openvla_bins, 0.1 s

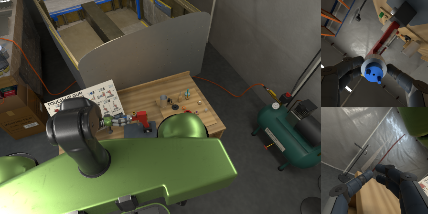R -405 391 1108, -99 -2 -14, 3 -99 -10, 4, tips 0 -11 146, 12 10 147, -12 9 146. L -200 71 1235, 99 -12 8, -11 -35 93, 42, tips 0 30 145, 12 -29 147, -12 -29 147. Base. Camera 2066, -1 -61 -79

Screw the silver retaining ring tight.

128 128 128 128 128 128 7 128 128 128 128 128 128 128 128 128 128 128 128 86 133 125 95 128 129 128 128 127 128 128 127 128 128 128 128
